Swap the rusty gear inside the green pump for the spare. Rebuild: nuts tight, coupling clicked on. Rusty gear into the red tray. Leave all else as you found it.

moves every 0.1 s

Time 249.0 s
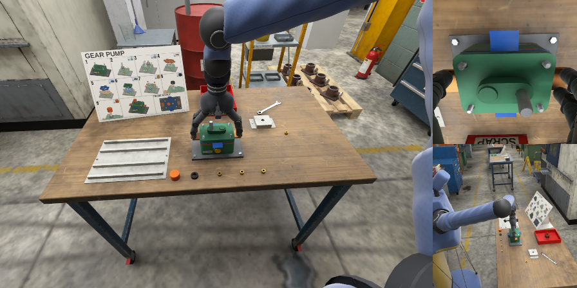C545 R504622387500600505400500502145t500416677i515585678m485583678e603498364 E488545

Rt500501500
R499497499t500505500i500497500m500496500
R499488499t500512500i500489500m500488500
R499476498500501500500i500489500e503487493
R502463493500506500500t500508500i500489500m500489500e507480488
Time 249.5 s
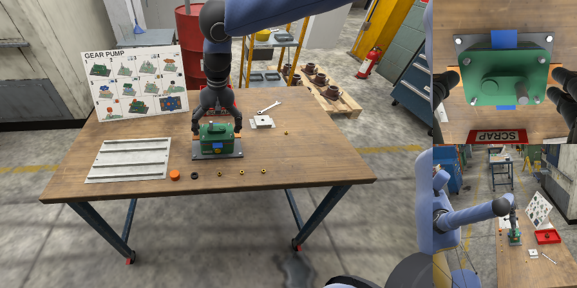C545 R504616387500600505400500504123t500427677i515572678m485572678e604495362 E488545

R507455486499512500500t500505500i500489500m500489500e513479484
R516457473498522500500t500504500i500489500m500489500e522484482
R524467461498530500500t500505500i500489500m500489500e528486479
R529488454498535500500t500507500i500489500m500489500e529485477
R531510451497536500500t500508500i500489500m500488500e529496482
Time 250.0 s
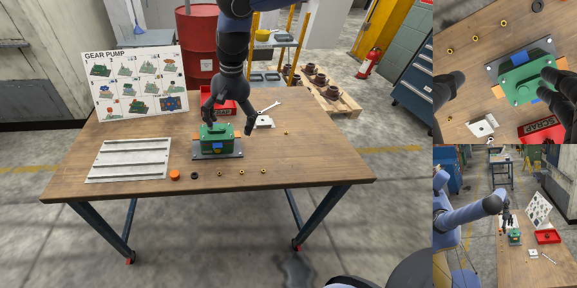C545 R515602370501600503413499549098t500435677i515556678m485555678e615485352 E488545

R527531456497532500500t500509500i500489500m500488499e526515495
R522544465498526500500t500509500i500488495m500488493e521529505
R515550475498520500500t500509500i500488490m500488487e513533511
R509548483498514501500t500509499i500487483m500488483
R505542489499509500500t500509498i500489487m500490489e507539516
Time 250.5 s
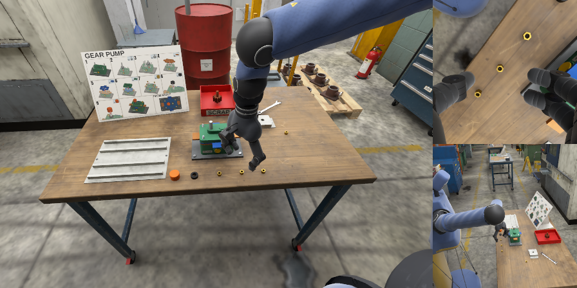C545 R524625356500600500438500578064t500449677i515536665m485535663e623496354 E488545

R503537493500506500500t500511490i500490492m500490494e504535514
R501529496t500512485i500490497m500490498e502525510
R500522498t500512485i500494499m500494500e501516506
R499511498500501500500t500511491i500494500m500495500e502510503
R499503498t500508496i500495500m500496500
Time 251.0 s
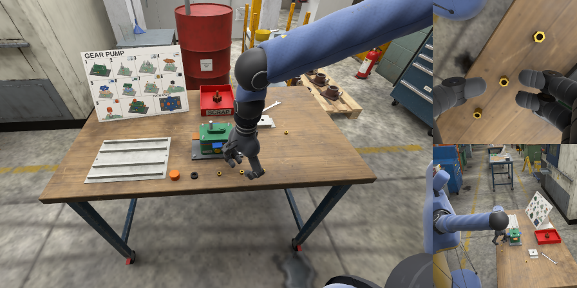C545 R525637355500600500442501581035t500467659i515525660m485524660e622507359 E488545

R499499499t500506499
Rt500505500
Rt500506500
Rt500504499i500498499m500499499
Rt500508496i500494497m500494497
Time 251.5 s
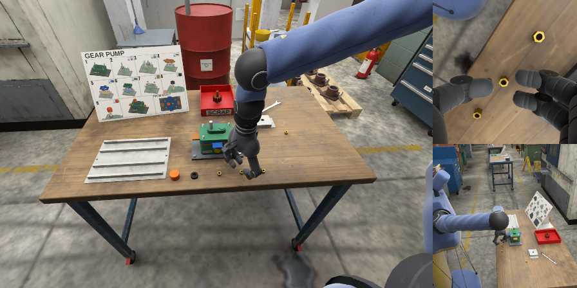C545 R525637355500600500442501581023t500475658i515521660m485521660e622507359 E488545

Rt500501499i500498499m500499499
Rt500506498i500495499m500495499
Rt500499502i500503502m500503502
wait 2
R500503498501490500500
R501507497501483501500
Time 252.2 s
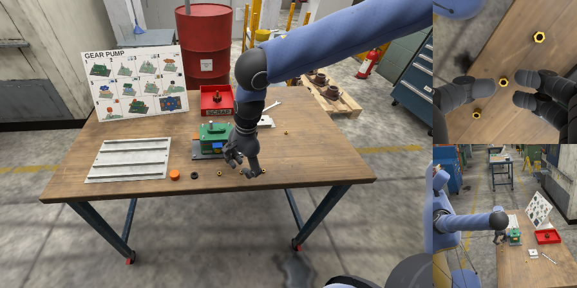C545 R525637355500600500438500578021t500478658i515521660m485521660e622508359 E488545

R501511498501487500500
R501512499500495500500
R499510499
R499507499
R499505498
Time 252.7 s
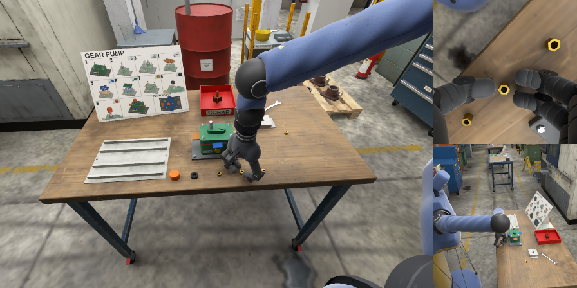C545 R525643355500600500429500570021t500477658i515521660m485521660e622512361 E488545

R499503498
hold
hold
hold
Rt500506500i500495500m500495500
hold
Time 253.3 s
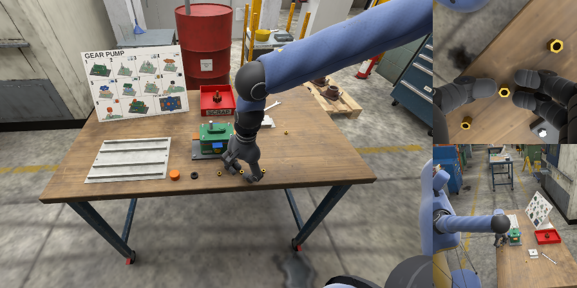C545 R525644355500600500429500570019t500478658i515520660m485521660e622513361 E488545

R500499499i500495500m500495500
Rt500503500i500495500m500495500e502500499
Rt500502500i500495500m500495500
Rt500503500i500495500m500495500
Rt500499500i500495500m500499500
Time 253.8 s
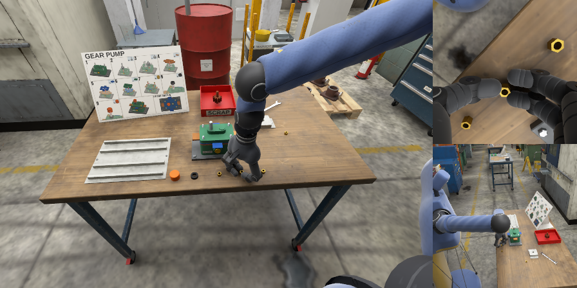C545 R525645355500600500429500570006t500484659i515512660m485513661e622513361 E488545

Ri500495500m500501500
Rt500501499i500500499m500498499
Rt500503498i500500498m500497498
Rt500504498i500500498m500496498
Ri500499499m500496498
hold
Rt500502500i500500501m500497499
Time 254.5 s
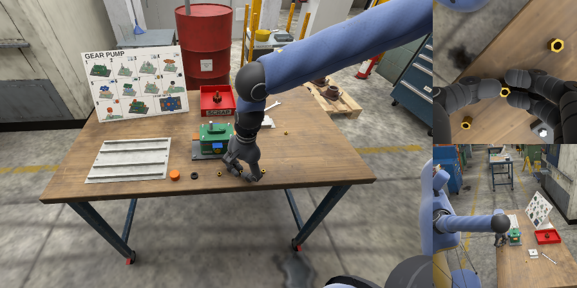C545 R525645355500600500429500570004t500484658i515509658m485513660e622513361 E488545

Rt500501500i500501501
hold
hold
R499491499
R498481499
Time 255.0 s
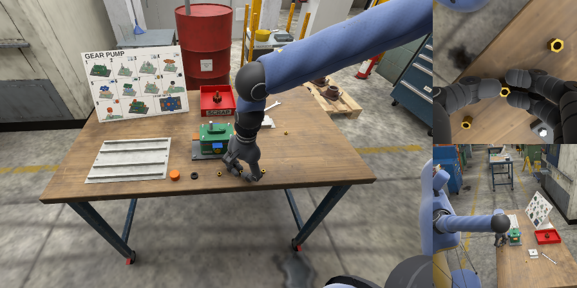C545 R525644355500600500429500570004t500484658i515509659m485513660e622512361 E488545

R497468500e506482490
R495459502e505474487
R488451506e500470488
R480447511t500502499e492470491
R471451517500501500500t500503499i500499500e482472496
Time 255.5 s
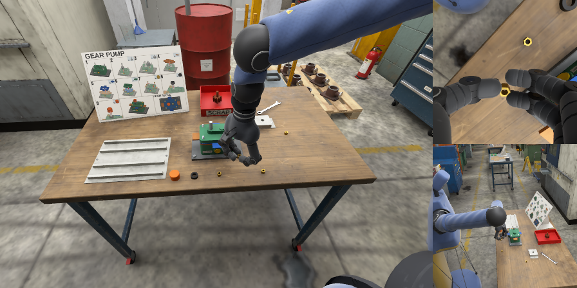C545 R521622358499600501429499570005t500484658i515510659m485513660e621498356 E488545

R464458522m500496498e472475501
R458469527500501499500t500503498i500499499
R455480528500501500500
R456491527500502500500t500504498i500499499m500495498
R461500524t500503499i500499500e464503515
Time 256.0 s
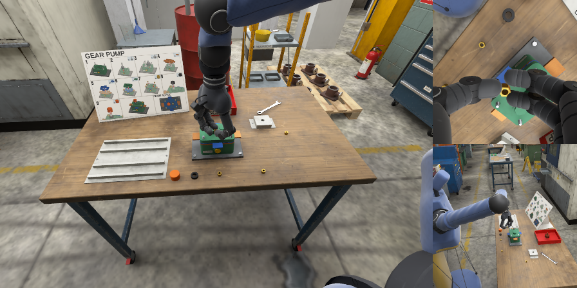C545 R501608372500600500431500572004t500485658i515508658m485513661e603489360 E488545

R470510519e470506513
R478516513e479510512
R488519507e489514510
R496518502e497515508
R499511499501501501500e501509504
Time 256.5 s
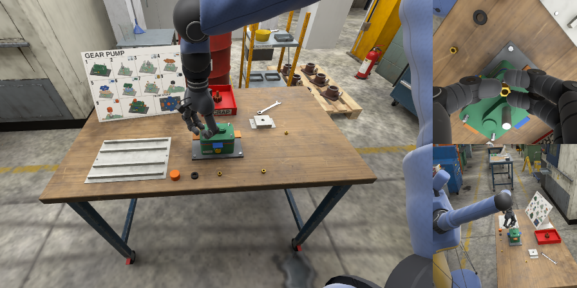C545 R491616378500600500431500572003t500485659i515508659m485513661e592493366 E488545

Re502504501
Rt500502499i500501501m500496498
hold
R500499499
R501500500
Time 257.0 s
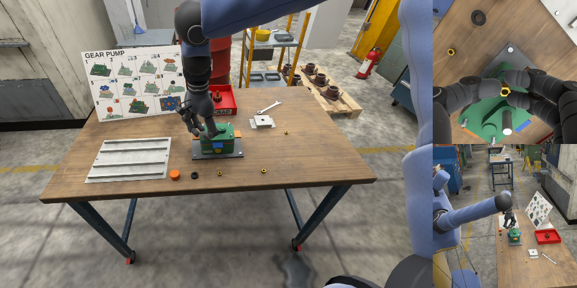C545 R491617378500600501432499573004t500485659i515508659m485513661e592493366 E488545

R501500500
R500501500
R500502499
R499504499
R499504499
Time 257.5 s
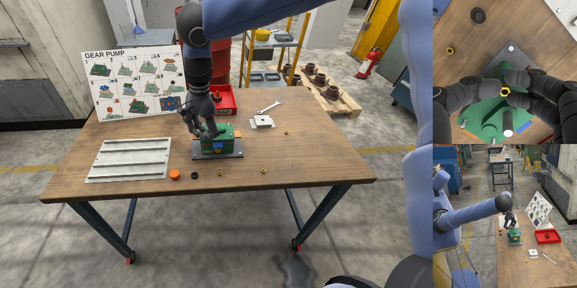C545 R491619378500600501432499573004t500485659i515508659m485513661e592495366 E488545

R499505499
R500504498
hold
R499500499
R499499499
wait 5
R499498499t500501499m500498499
Rt500501500m500499500
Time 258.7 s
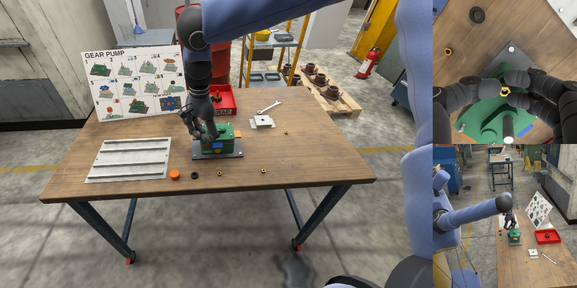C545 R491621378500600501432499573004t500484659i515508659m485513661e592496367 E488545

Rt500498500i500502500m500502500
Rt500497500i500503500m500503500
Rt500496500i500505500m500505500
Rt500492500i500511500m500508500
Rt500495500i500510501
R499493498i500508501
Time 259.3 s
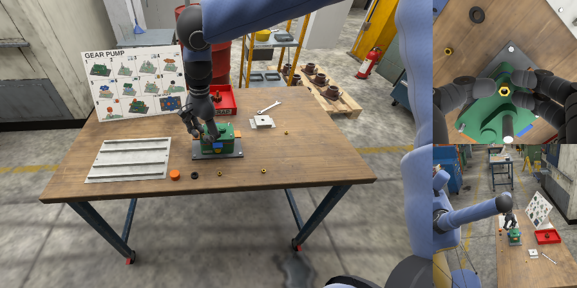C545 R491621378500600501432499573020t500477659i515518659m485521661e592496367 E488545

R499483498
R502472499m500500499
R506463501500502500500e512482488
R521467506500505499500e523486486
R541480514500509499500e539497485
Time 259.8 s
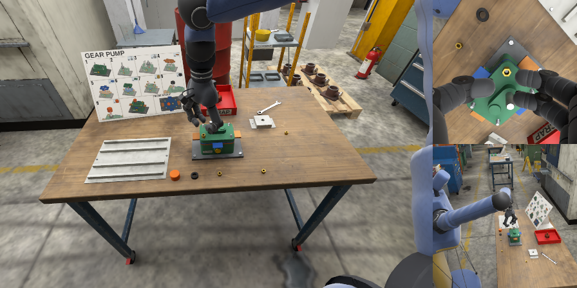C545 R495607380500600501434499575022t500477659i515521660m485522660e598489362 E488545

R557495519499511500500e552508484
R562501521499511500500e554512483
R562505521500510499500e550514483
R560506520500510499500e546515482
R559508520500510499500e544516482
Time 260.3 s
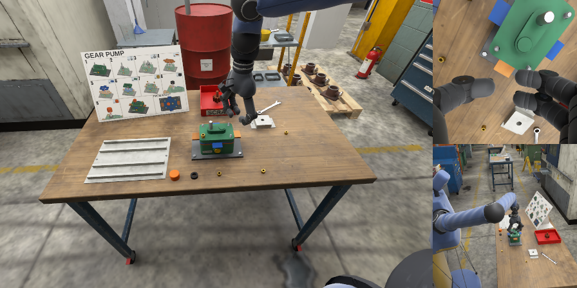C545 R523608389499600500448500585022t500477659i515521660m485522660e624494352 E488545

R559510520501510499500e543518481
R560512520501510499500e540519481
R560515520500510499500e537520482
R559517519500509499500e533521483
R556520519501509499500e530522484
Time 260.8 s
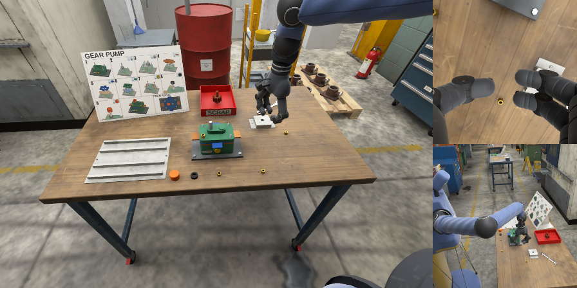C545 R557616401499600499465500594022t500477659i515521660m485522660e644504342 E488545

R552522517501509499500e526522486
R546524515501508499500e521522490
R537526512501507499500e515518493
R526527509501506499500e509517498
R516526505501505499500
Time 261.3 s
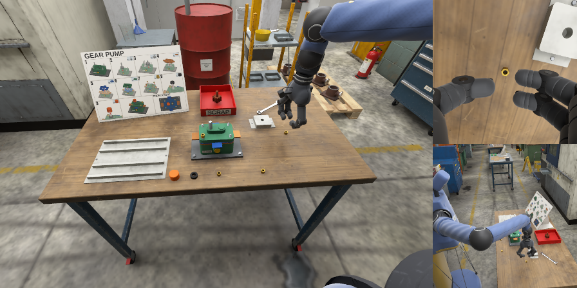C545 R578628408499600500478500597022t500477659i515521660m485522660e654513336 E488545

R507523502
R502515500501501499500
R500506499
hold
hold
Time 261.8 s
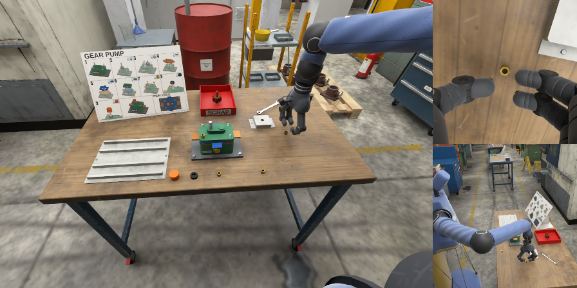C545 R581637409500600500481500598022t500477659i515521660m485522660e655517337 E488545

hold
hold
hold
R498498499
hold
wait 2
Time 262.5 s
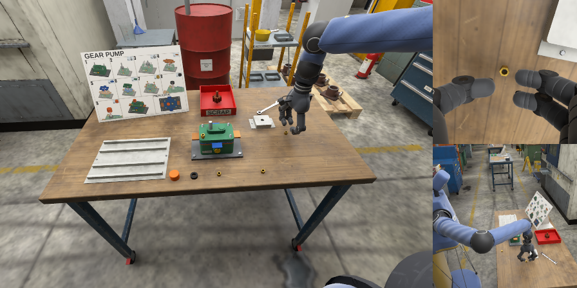C545 R581637409500600500481500598022t500477659i515521660m485522660e655517337 E488545

R499503498
R498508498
R498511498
R498511499
R499510499
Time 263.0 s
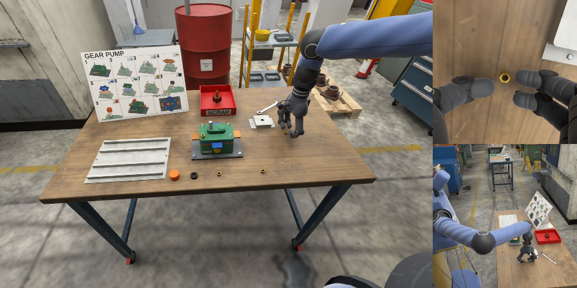C545 R581642409500600500481500598022t500477659i515521660m485522660e654519338 E488545

R499507499
R499505498e500502501
R499503498
hold
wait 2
Rt500506500i500495500m500495500
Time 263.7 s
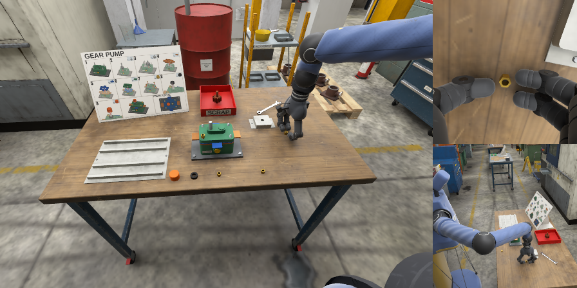C545 R581644409500600500481500598022t500477659i515521660m485522660e654520339 E488545

hold
Ri500495500
Rt500503500i500495500m500495500
Rt500503500i500495500m500495500
Rt500503500i500495500m500495500
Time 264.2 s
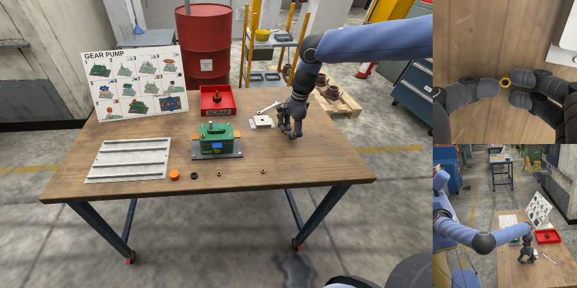C545 R581644409500600500481500598009t500483659i515514660m485515660e654520339 E488545

Rt500504500i500495500m500495500
Rt500499499i500500499m500495500
Ri500500499m500495500
Rt500502499i500497499m500500499
Rt500504499i500496499m500500499
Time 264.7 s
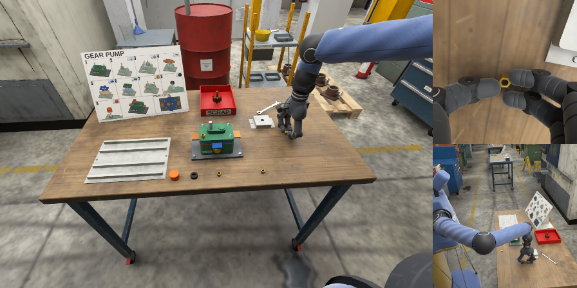C545 R581644409500600500481500598005t500483659i515513660m485508660e654520339 E488545

Rt500505498i500495498m500500499
hold
hold
R499489499
R497478499
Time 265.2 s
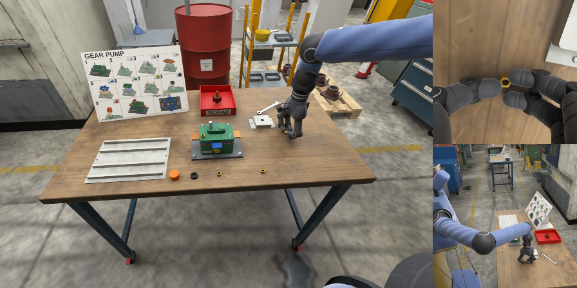C545 R581644409500600500481500598004t500485659i515513661m485509659e654520339 E488545

R488464497500498500500e497486498
R477457495500496500500e490480502
R461455492500494500500e481477509
R449460490499493500500e474477515
R441467489499493500500e467478520
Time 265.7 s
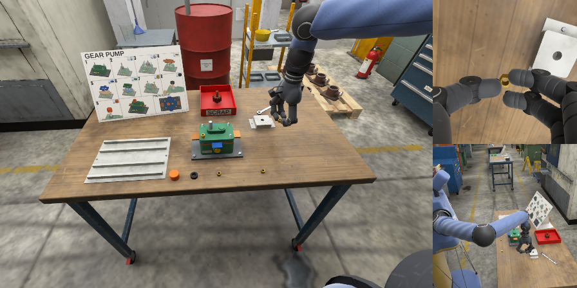C545 R566624407500600501474499596004t500485659i515513661m485508659e648509341 E488545

R437472488499493500500e463479522
R436478488500493500500e460482523
R436482488500492500500e460485522
R439487488499492501500e459489521
R445491489499493501500e462492519
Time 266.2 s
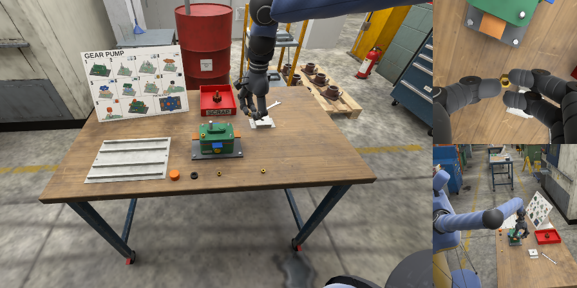C545 R537614402501600500462500592004t500485659i515513661m485508659e626498352 E488545

R453497490500494501500e467496517
R461502492500495501500e472500515
R475509495500496501500
R488514497
R497512498
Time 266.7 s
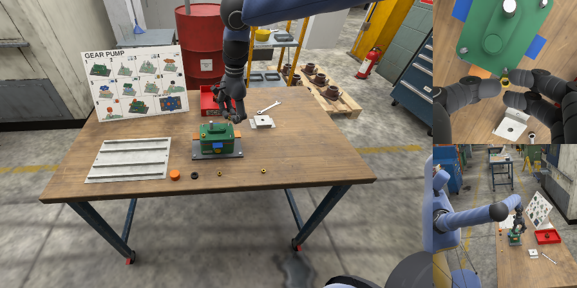C545 R518616398500600500453500589004t500485659i515513661m485508659e614498359 E488545

hold
hold
R499498498
hold
hold
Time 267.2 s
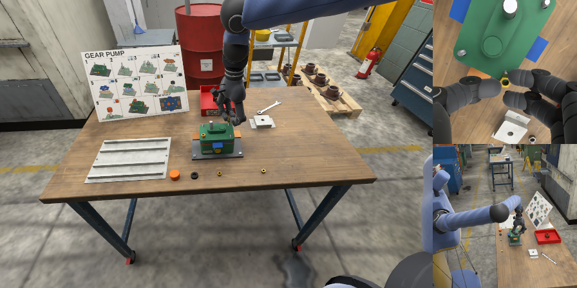C545 R518618398500600500454500589004t500485659i515513661m485508659e614499360 E488545

hold
R500499499
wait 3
R499499498
hold
R498500498
R498502499
